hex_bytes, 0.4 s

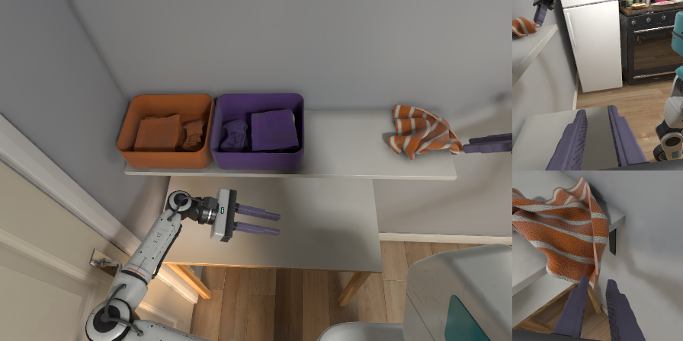R 531 840 554, -57 71 42, 73 19 66, 25. L -25 875 352, 91 41 -6, -7 0 -100, 31. Base. Camera 1923, -7 86 51, 100 8 0

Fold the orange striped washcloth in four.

7B680680683583C846CD6800800800800800800C1D800800800
